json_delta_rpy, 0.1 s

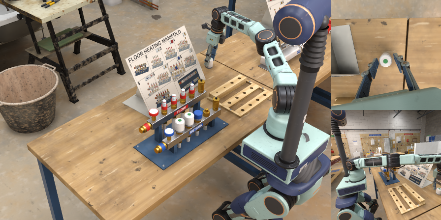R 684 -316 47, 14 3 -99, 26 -96 1, 55. Base. Camera -572 1210 1253, 57 -54 -62, -69 -72 0

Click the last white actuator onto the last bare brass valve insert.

{"arm": {"grip": 0.11}}
